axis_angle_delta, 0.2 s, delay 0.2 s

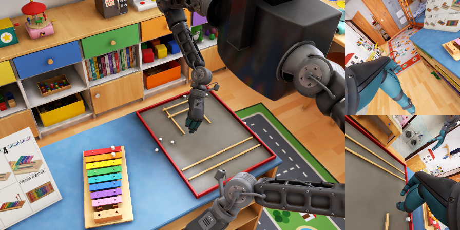R 133 -173 80, 30 -12 -95, 45 89 3, 11, tips 15 29 125, 15 66 125, 6 43 74, -10 40 66. L 429 318 239, 0 0 -100, -100 0 0, 96, tips 15 12 123, 21 -106 124, 4 -106 125, -13 -107 122. Camera 716 664 1171, -36 -61 -71, -86 50 1

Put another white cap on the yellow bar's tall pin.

right position: -10.4 1.7 -0.4; rotation: 0.02 0.05 1.00 11.0; gripper: 1.0; thumb: 0.0 0.0 0.0; index: 0.0 0.0 0.0; middle: 0.0 0.0 0.0; ring: 0.0 0.0 0.0
left position: 0.0 0.0 0.0
